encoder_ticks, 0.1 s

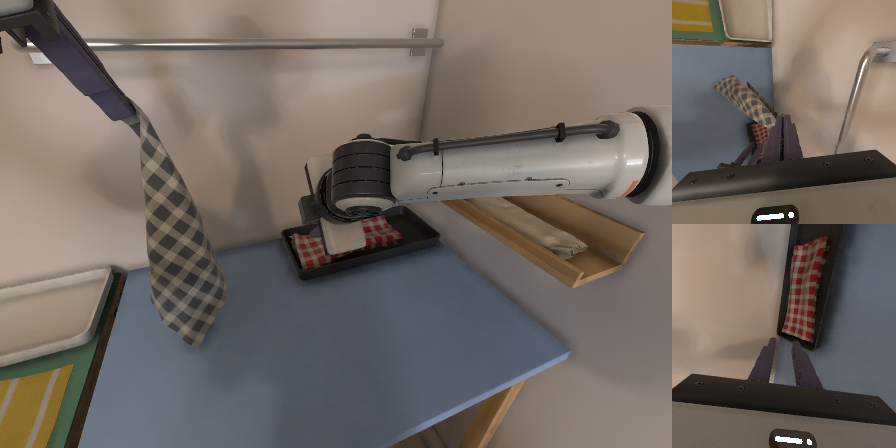R joints 111 16 -106 96 60 -57 -15, 616 39 147, 73 25 -64, -59 -24 -77, 30. L joints 121 44 -70 97 84 -108 -14, 512 247 366, 61 6 -79, 70 43 57, 2. Torso joints 197. Base. Head 0 32. Camera 160 0 428, 85 0 -53, 0 -100 0
3313,2229,841,3140,2730,1403,1872,30,3422,2554,1252,3154,3008,816,1892,2,197,0,0,2048,2048,2412

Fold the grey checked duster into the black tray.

3313,2230,841,3141,2730,1403,1872,30,3489,2531,1203,3094,3050,820,1830,0,197,0,0,2048,2048,2413
